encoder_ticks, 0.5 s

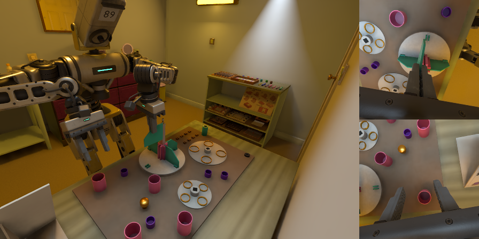R joints 79 67 -73 128 69 -84 -121, 427 -250 192, 42 1 -91, 2 -100 0, 53. L joints 88 -5 -75 64 77 -107 147, 477 -55 211, 4 10 -99, -99 17 -2, 2. Torso joints 389. Base. Camera 883 -454 547, -52 72 -46, 79 61 6
2946,2815,1212,3508,2835,1087,668,53,3050,1994,1194,2780,2929,828,3722,2,389,0,0,2048

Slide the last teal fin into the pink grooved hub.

2946,2815,1212,3507,2835,1087,668,53,3033,2054,1122,2881,2978,881,3840,1,389,0,0,2048
